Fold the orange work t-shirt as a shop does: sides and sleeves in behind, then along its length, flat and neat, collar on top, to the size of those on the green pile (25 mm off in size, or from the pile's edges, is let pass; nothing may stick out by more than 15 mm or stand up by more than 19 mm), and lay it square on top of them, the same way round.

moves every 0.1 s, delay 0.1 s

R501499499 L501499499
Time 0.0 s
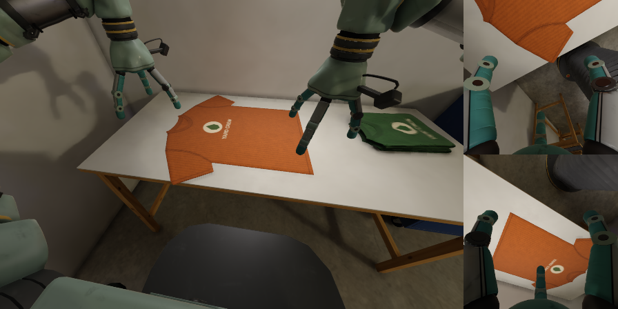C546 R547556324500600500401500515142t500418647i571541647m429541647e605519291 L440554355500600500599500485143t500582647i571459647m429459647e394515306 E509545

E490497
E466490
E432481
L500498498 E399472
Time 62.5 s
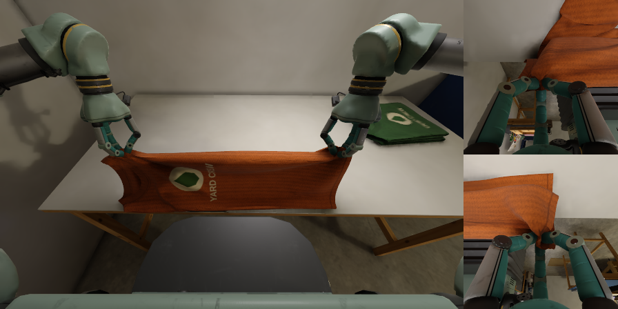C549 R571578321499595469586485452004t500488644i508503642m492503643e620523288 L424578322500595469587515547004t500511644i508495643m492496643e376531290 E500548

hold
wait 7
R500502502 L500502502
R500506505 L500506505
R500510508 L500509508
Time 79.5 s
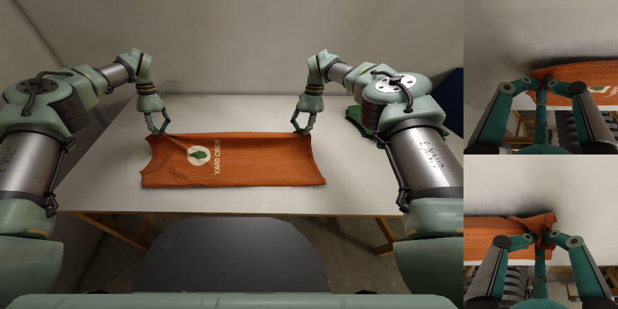C549 R572606374500596472586486451004t500488644i508503642m492503643e579542319 L425604372499597476587512548004t500511644i508495643m492496643e410542317 E500548

hold
hold
R500500498 L500501499
R500502500501500500500 L500503501501500500500
R500504502502500500500 L500505502
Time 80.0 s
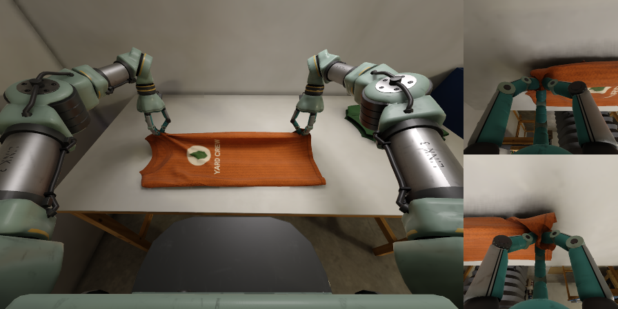C549 R572606374500596473586486451004t500488644i508503642m492503643e579542320 L425604373499597476587512548004t500511644i508495643m492496643e410543317 E500548

R500505503503500500500 L500506503502500500500
R500505503504500500500 L500507503502500500500
R500506503504500500500 L500507503502500500500
R500507503504500500500 L500508503503500500500
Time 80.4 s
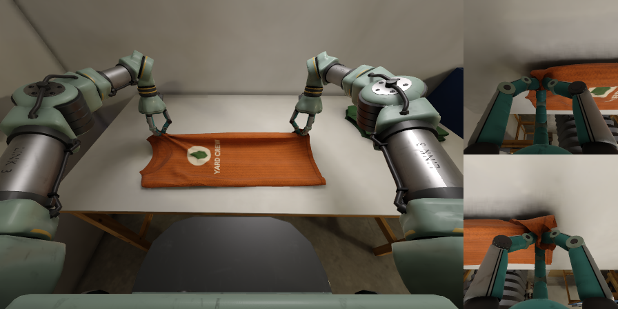C549 R572608376500597476586488451004t500488644i508503643m492503643e578543320 L425607375499597478587512548004t500511644i508495643m492496643e411544318 E500548

R500507503504500500500 L501509503
R500508503504500500500 L500510503503500500500
R500508503 L500510503
R501509503503500500500 L500509503502500500500
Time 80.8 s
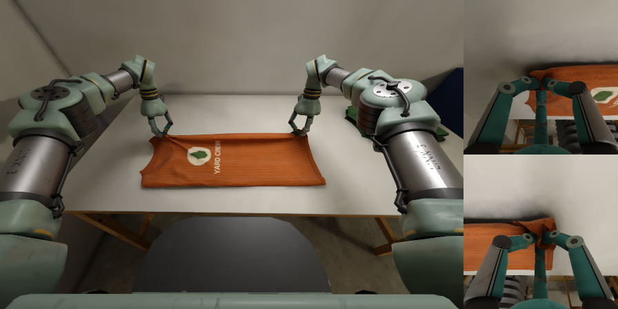C549 R572611378500598480586490450004t500488644i508503643m492503643e579545320 L425610376500598480587510548004t500511644i508495643m492496643e412546318 E500548

R500508503503500500500 L500509503502500500500
R500508502503500500500 L500510503502500500500
R500508501503500500500 L501510502502500500500
R500508501 L501509502
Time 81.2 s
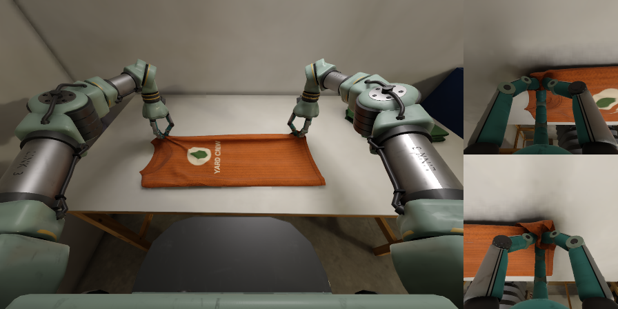C549 R572614380500598482586491450004t500488644i508503643m492503643e579547320 L425614378500598482587509549004t500511644i508495643m492496643e412549318 E500548

R501508501503500500500 L500508502502500500500
R500507501 L500507501
R500506500 L500506500
L500504499
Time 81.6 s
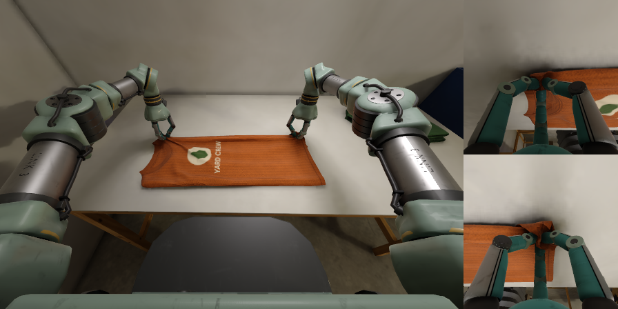C549 R572617382500599485586493450004t500488644i508503643m492503643e579549320 L425617380500599484587508549004t500511644i508495643m492496643e414551319 E500548

R500501497501500500500
hold
hold
hold
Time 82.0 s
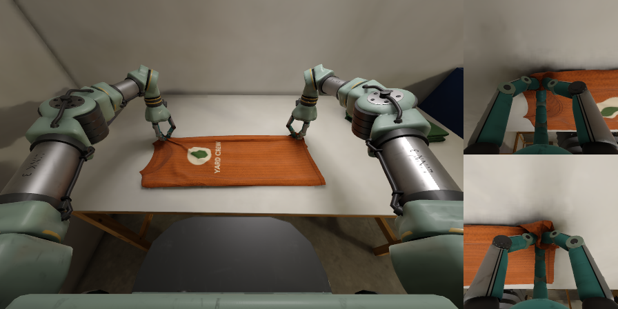C549 R572618382499599486586493450004t500488644i508503643m492503643e579549320 L425618380500599484587508549004t500511644i508495643m492496643e414552319 E500548

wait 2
R500498498 L500498498501500500500
R500498498501500499500 Lt500483490i480512485m520510485
R500498499t500516491i480490486m520490486 L500497499502500500500t500485492i482511488m518509488
Rt500514492i482491488m518491488 L500497499502500500500t500486492i483510488m517509489
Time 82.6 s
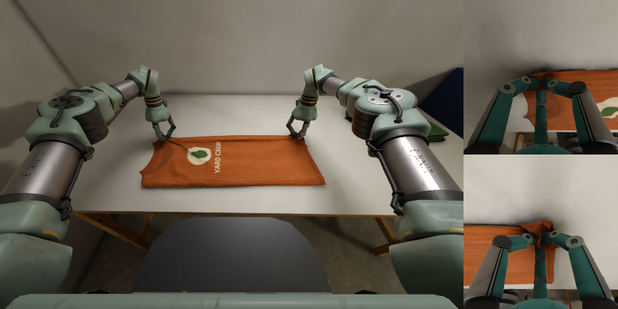C549 R572618382500599486586493450004t500488644i508503643m492503643e579549320 L425618380500599484587508549004t500511644i508495643m492496643e414552319 E500548

R500498499501500500500t500512494i485493491m514493491 L500497499502500500500t500490495i488507493m512506493
R500498499502500500500t500510495i487494492m513494492 L500498499t500500499i499501499m501500499
Rt500507497i491497496m508497496 L500498499502500500500t500506502i507496503m494495503
R500497499t500498501i501502501m498503501 L500498500t500509502i509495503m491493503
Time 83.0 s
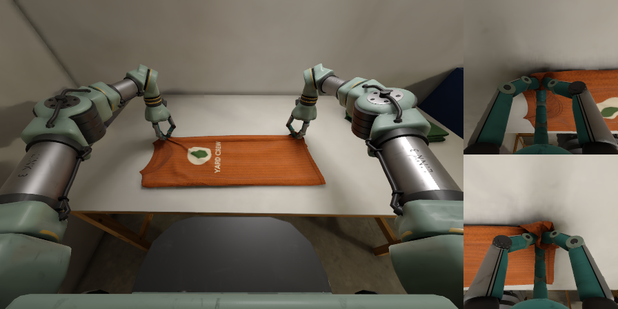C549 R572618383500599487586493450004t500487644i509503643m492503643e579549320 L425618381500599486587507549005t500511645i508495644m491496643e413552319 E500548

R500497499501500500500t500493502i508506503m491507503 L500498499502500500500t500509502i511494503m490493503
R499497499501500500500t500492502i510507503m490507503 L501498499i506496502m493496502
R500498498502500500500t500490502i512508503m489507503 L501498499502500500500t500504500i504497500
R500498498t500495501i506504502m494504502 Lt500503500i503498500m497498500
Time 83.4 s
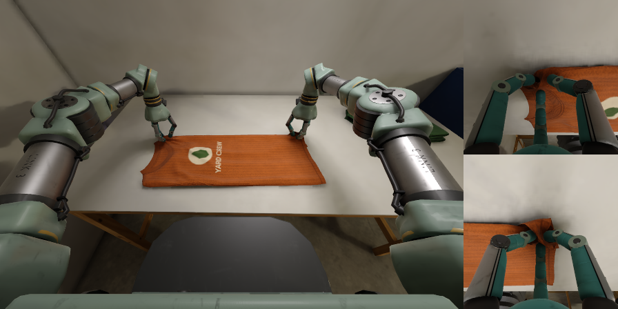C549 R572617383500599488586494450018t500482646i514508645m486508645e579549320 L425617381500599488587506549027t500521647i518490647m482489647e412551318 E500548

R500498498t500495500i505503500m495503500 L500497499502500500500t500503500i503498500m497498500
R500497499501500500500m497502500 L500497500t500503500i503499500m497498500
R499497499501500500500t500496500i504502500m496502500 L500498500502500500500t500504500i504498500m496498500
R500497499502500500500t500496500 L500497500
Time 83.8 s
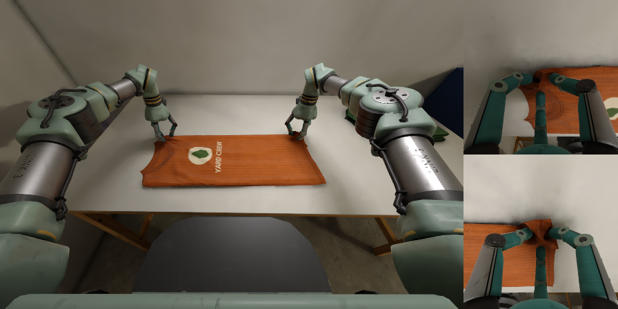C549 R572617384500599490586495450033t500475647i521512646m479512647e580548320 L425617382500599490587505549034t500525647i521487647m479488647e411551318 E500548

R500493498t500496500i503502500m496502500 L501493498502500500500t500504500i504498500m496498500
R500488497503500500500t500497500i503502500 L500487497503500500500t500503500
R500483496503500500500t500497500i503502500m497502500 L500483496503500500500t500503500i503498500m497498500
R500482495503500500500t500497500i504502500m497502500 L500482496503500500500t500503500i503498500m497498500
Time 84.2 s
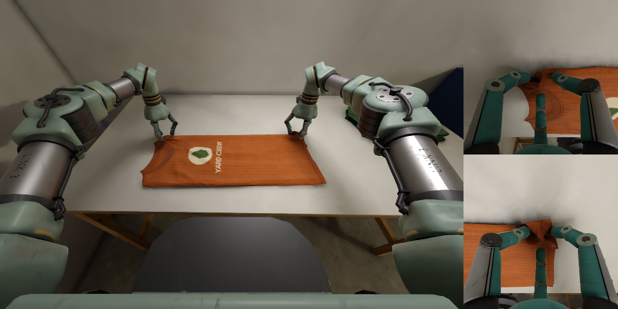C549 R572616384500600492586496450042t500471647i525514647m475514647e582547319 L425616382500600492587504549043t500529647i525486647m475485647e409550317 E500548

R500482496503500500500t500497500m497502500 L500482496503500500500t500503500
R500482496503500500500 L501482496503500500500i502499500m498499500
R498481492503500500500 L502481493503500500500
R497479488t500499500i501501500m499501500 L503480489t500502500i502499500m498499500
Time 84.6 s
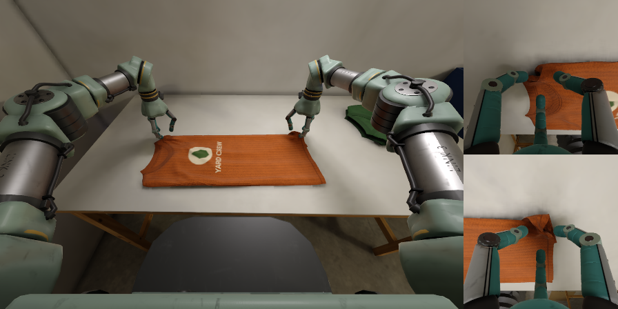C549 R572610384500600495586497449050t500467647i529516647m472516647e586543317 L425610382500600496587502549049t500533647i528484647m472484647e406547316 E500548

R496478485t500499500 L504478485502500500500
R495477484501500500500t500498500i501501500m499501500 L505478483e488493492
R495478483502500500500 L504478484501500500500
R495478484i501501500m498501500 L504478484501500500500t500501500i501499500m499499500
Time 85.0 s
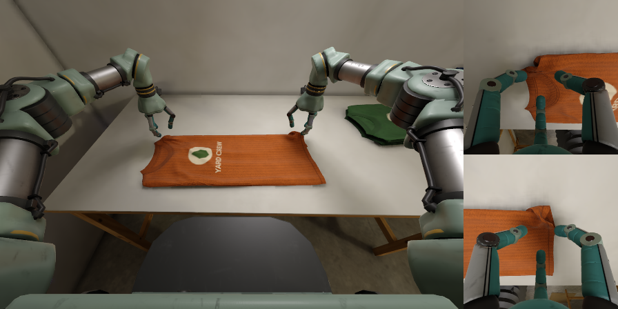C549 R571604380500600497586498449052t500466647i529517647m471517647e592537314 L426604378500600498587501549053t500534647i530483647m470483647e400543313 E500548

R496478484t500499500 L505478484501500500500
R496479485501500501500m499500500 L505478485502500500500
R497485488 L503484489
L502491493
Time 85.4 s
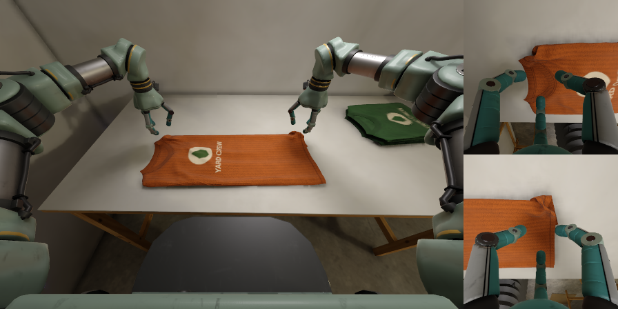C549 R569597376500600499586499450055t500465647i530518647m469518647e596532310 L427597373500600500587501549055t500535647i531482647m470482647e396540310 E500548

hold
R500498499
R500498499
hold
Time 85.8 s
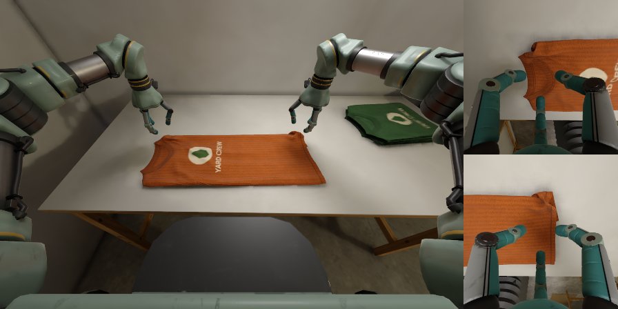C549 R569595374500600500586500450055t500464647i530518647m469518647e598531309 L428595372500600500587500549055t500535647i531482647m469482647e395539309 E500548

hold
hold
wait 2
R499500501501503500500t500501500i499499500m501499500 L506499502500497499500t500501500i501500500m499500500
R498501504501506500500i500499500 L513499504501494499500t500502500i502499500m498499500
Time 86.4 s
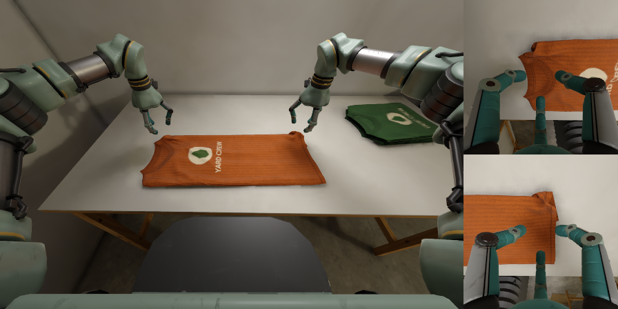C549 R569595374500600500586500449055t500464647i530518647m469518647e598531309 L428595372500600500587500549055t500535647i531482647m469482647e395539309 E500548

R498502507502509501500t500504499i495497499m505497499 L519499507502491498500
R499503509502510501500t500503500i498499500m502499500 L523499508503490498500t500502500i502499500
R499504510502511501500t500504499i495497499m505497499 L525499508503489498500
R499505510502512501500t500502500i499500500m501500500 L526499508503488498500t500502500i502499500m498499500
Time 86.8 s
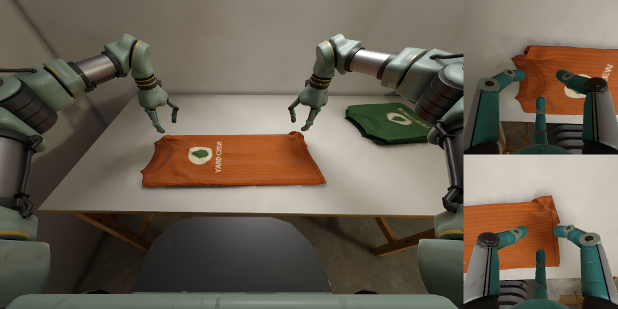C549 R568596377499600501581502441048t500468646i528516646m472516647e597532310 L434595375502600502582497557060t500538647i533481647m468481647e398539311 E500548

R498506510502513501500t500502499i497498499m504498499 L527499508503487498500
R498506510502513501500t500501500i500500501m501500500 L528499509504486498500t500502500
R498506510502513502500t500502500i497498499m504498499 L529499509504486498500
R498507511502514502500t500501501i500500501m500500501 L530499509504486497500t500502500i502499500m498499500
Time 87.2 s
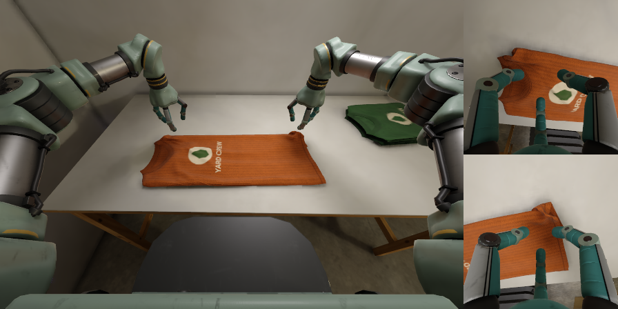C549 R568598381498600503572504430043t500470646i526515646m475515646e594534312 L443595378503600506572493569063t500540647i534480647m466480647e403541314 E500548

R498507510502515502500t500502500i496498499m504498499 L531500509504485497500
R498508510502515501500t500500501i501500501m499501501 L532500509504485497500t500502500
R498508509503515501500 L533500508504484497500
R498509508503515501500 L532500507504484497500t500502500i502499500m498499500
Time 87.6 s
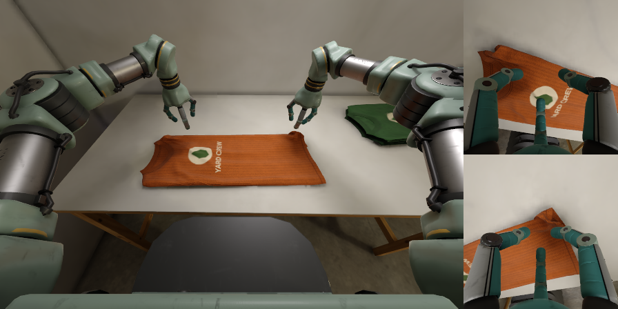C549 R567601385497600506559506420040t500471647i524514646m477514646e592537314 L453595382505599511559488580067t500541647i536479647m465479647e409542317 E500548

R499509507503516502500 L533500507505484497500
R499510505502516502500 L533500506505484497500
R499510505503516502500 L533501506504484497500
R499510503503516502500 L532500505504484497500
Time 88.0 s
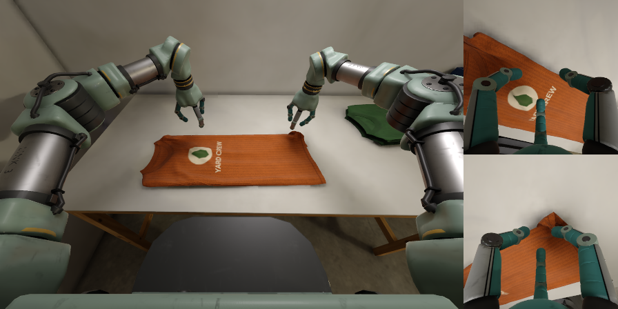C549 R567604388496600509543510410042t500471647i525514647m475515647e591540315 L464596385505598517543482588070t500543647i537479647m463479647e415544319 E500548

R499510502503516502500 L531501505504483497500
R499510500502515502500 L531501503505484497500
R499509500502511501500 L531502502504484498500e526511506
R499510499 L531502502504485498500
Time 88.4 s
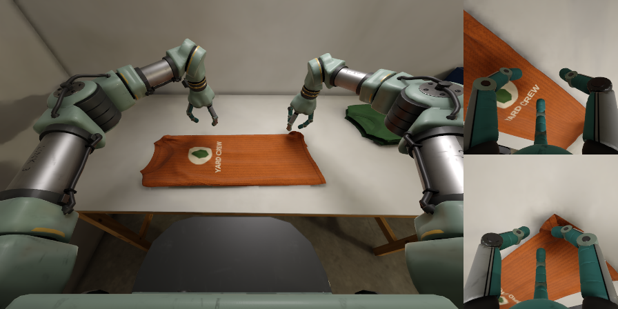C549 R566608389496599513527513405042t500471647i525514647m475515647e592543314 L474596387505597522525477594070t500543647i537479647m463479647e422546321 E500548

R499511499 L530503502502488498500
R499511498500501500500 L529506501502490499500
R499511498 L527509501501492500500
R499510498 L526511500501493500500
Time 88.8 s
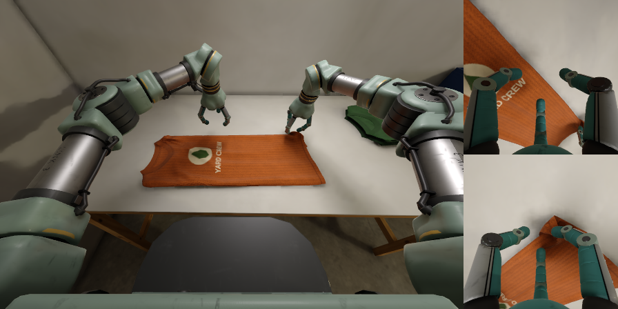C549 R566613389496599513523514404042t500471647i525514647m475515647e592545314 L484599388503597525511475596070t500543647i537479647m463479647e431549323 E500548

R499511498 L524512500500494500500
R499510499 L523514500500494500500
R499510499 L521514500500494500500
R499509499 L520514499500495500500
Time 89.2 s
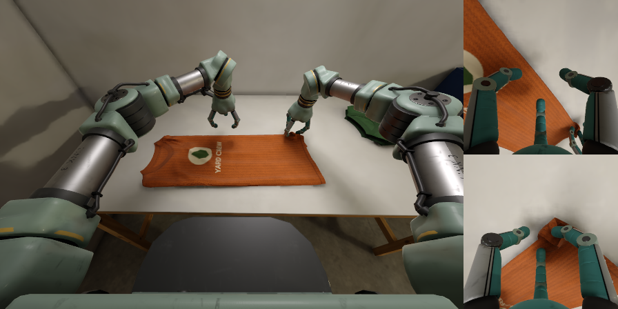C549 R566617389496599513523514404042t500471647i525514647m475515647e592548315 L492603388501597525504475597070t500543647i537479647m463479647e439551324 E500548

R499508498 L518513499500495500500
R499507498 L516512499500496500500
R499504498 L511508499
hold
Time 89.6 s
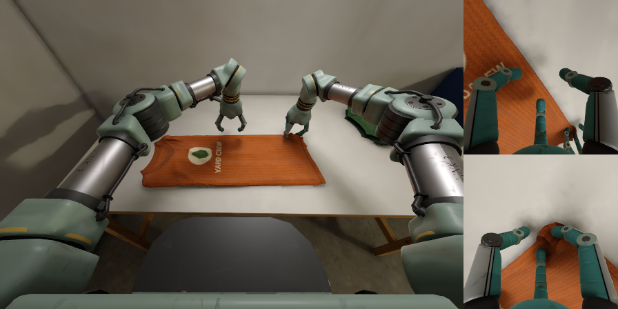C549 R566620389496599513523514404042t500471647i525514647m475515647e592550315 L499608388499597525499475597070t500543647i537479647m463479647e447554324 E500548

R499500498m499500500
Ri500501500
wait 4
L498498499
Rm498500501
hold
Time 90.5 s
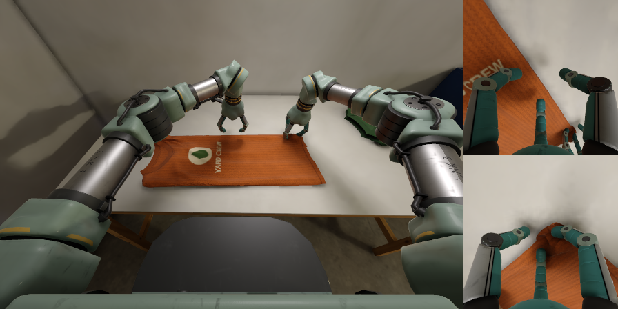C549 R566620389496599513523514404042t500471647i525514647m475514646e592550315 L499609389499597525499475597070t500543647i537479647m463479647e449554324 E500548

hold
R500500499t500499500i501502500m497501501
R501501499500501500500t500497500i503503500m495503501
R501501500
R501501500500502500500t500497500i504503500m494503501
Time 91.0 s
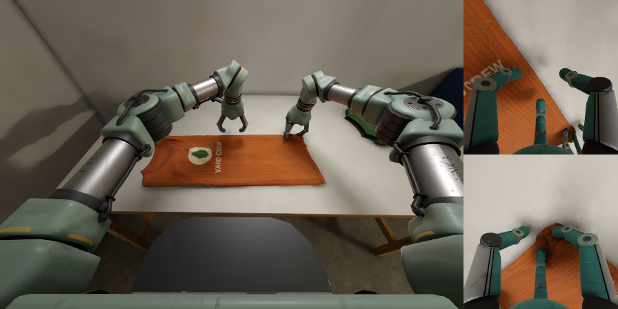C549 R567620389496599513523514404045t500469647i526515646m474515647e592550315 L499608389499597525499475597070t500543647i537479647m463479647e449554324 E500548

R501500500t500498500i505503500m493504501
R501500500500502499500t500497500i506504500m492504501
R501500500500502499500m492504500
R501500499t500496500i506503500m492505500
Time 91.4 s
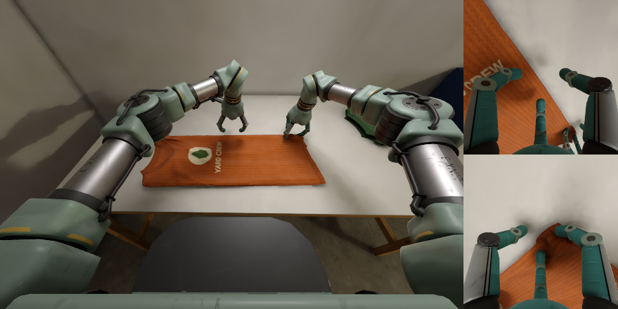C549 R567620390496599513521514403053t500466647i530518646m470517646e591550315 L499608389499597525499475597070t500543647i537479647m463479647e449554324 E500548

R501500499500502500500m492504500
R502500499t500497500i505503500m492505501
R502500499501502500500i502501501m493504501
R502500500501502499500t500497500m493504501
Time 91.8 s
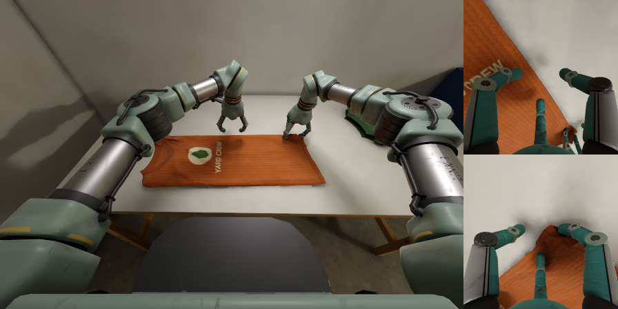C549 R568620390497599513519513403064t500462647i536521646m465520646e591551315 L499609389499597525499475597070t500543647i537479647m463479647e449554324 E500548

Ri499499500m494504501
R501500500500502499500t500497500i500499500m494505501
R501500500500502500500
R501500499500502500500i501500500
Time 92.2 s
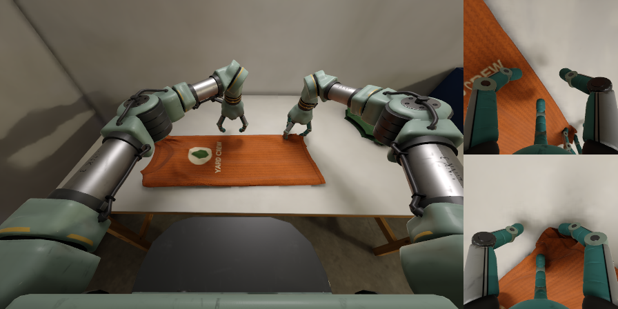C549 R569620391497599514517514402068t500459647i536521647m462522646e591551315 L499608389499597525499475597070t500543647i537479647m463479647e449554324 E500548

hold
R500500498m497502501
hold
Rm498501502
Rm499501502
Rm499501501
R499499499m500501501
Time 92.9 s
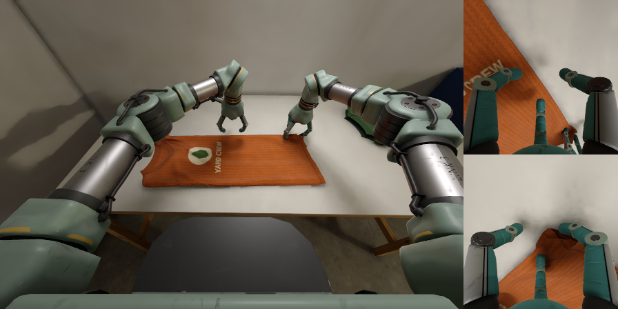C549 R569620391497599514515514402069t500459647i536521647m462522647e591551316 L499608389499597525499475597070t500543647i537479647m463479647e449554324 E500548

R500495499500501501500
R500491499500502502500
R500488500500503503500m501500500
R499485500501504504500m501499499
R499485499500504505500m502498499
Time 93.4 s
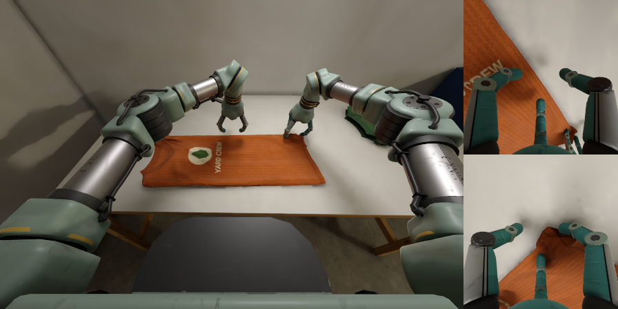C549 R569618391495599513514514402069t500459647i536521647m462523648e591550315 L499609389499597525499475597070t500543647i537479647m463479647e449554324 E500548

R498486499500504505500
R498489498500504505500
R495492499500503504500
R491495498
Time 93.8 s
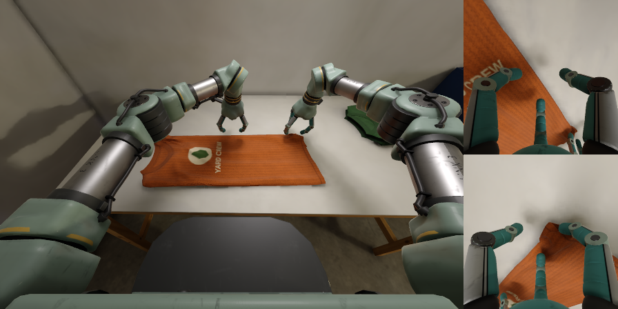C549 R569614391490599514508514401068t500459647i536521647m463521647e592549315 L499608389499597525499475597070t500543647i537479647m463479647e449554324 E500548

R487496498
R484497498
R486498498
R490500498
